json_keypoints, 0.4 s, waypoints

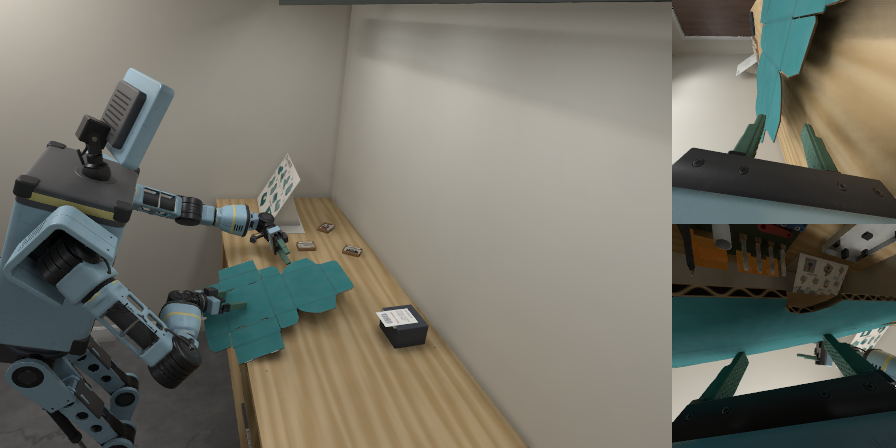R 442 23 866, 85 44 -29, -49 86 -14, 105. L 669 203 917, 26 -93 -27, 19 32 -93, 50. Base. Camera 283 -1270 1754, 33 85 -41, 94 -32 10
{"right": {"points": [340.1, -29.6, 900.8, 472.7, -30.5, 874.6, 411.4, 76.5, 856.8]}, "left": {"points": [637.6, 314.2, 949.2, 675.7, 214.2, 884.5, 662.1, 191.6, 949.3]}, "base": [0.0, 0.0, 0.000]}

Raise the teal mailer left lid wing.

{"right": {"points": [342.5, -30.5, 897.7, 474.9, -32.6, 870.3, 414.1, 74.5, 851.5]}, "left": {"points": [635.2, 299.2, 947.9, 674.6, 199.6, 883.5, 658.6, 176.4, 947.6]}, "base": [-0.2, 0.0, 0.000]}
